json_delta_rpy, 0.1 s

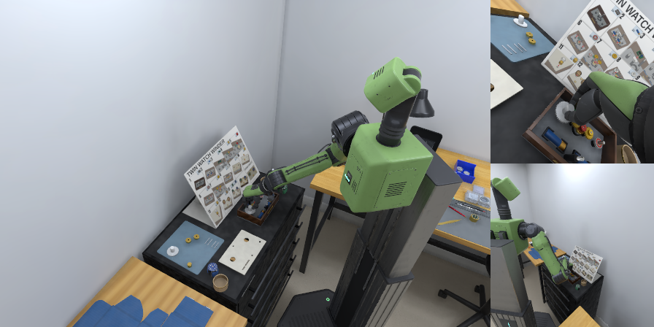R 356 -363 938, 1 -2 -100, 86 -51 2, 4, tips 15 33 124, 16 61 125, 7 45 63, -10 43 56. Base. Camera 629 695 2147, -17 -74 -66, -98 21 2

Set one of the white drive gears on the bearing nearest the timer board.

{"arm": {"grip": 0.00}}
